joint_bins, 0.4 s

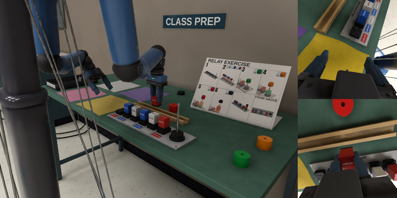R joints -26 9 90 0 -99 26, 453 -37 94, 0 0 -100, 0 -100 0, 33. L joints 39 -13 106 40 -108 -106, 333 243 107, 17 -65 -74, -97 -26 0, 94. Torso joints 830. Base. Camera -299 -753 436, 66 68 -31, 72 -70 1

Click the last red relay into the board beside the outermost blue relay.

92 132 126 128 126 163 63 128 128 128 128 128 128 255 128 128 128 128
